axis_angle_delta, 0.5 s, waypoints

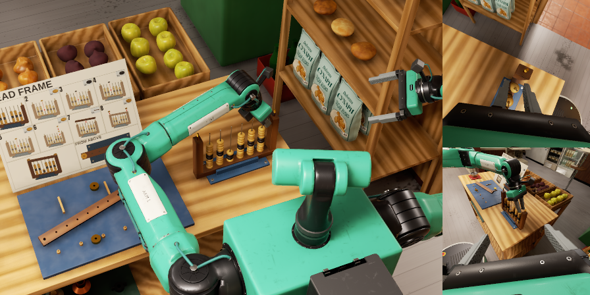R 413 -375 359, 51 70 -50, 86 -45 25, 110. L 611 -158 168, 14 -42 -90, -95 -31 0, 27. Base. Camera -590 475 1588, 61 -25 -75, -36 -93 2

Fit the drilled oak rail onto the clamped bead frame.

right position: 0.0 0.0 0.0; rotation: -0.71 -0.70 -0.04 0.1
left position: -0.2 2.6 5.4; rotation: 0.68 -0.74 -0.01 1.1; gripper: 3.1
base: 0.0 0.0 0.0
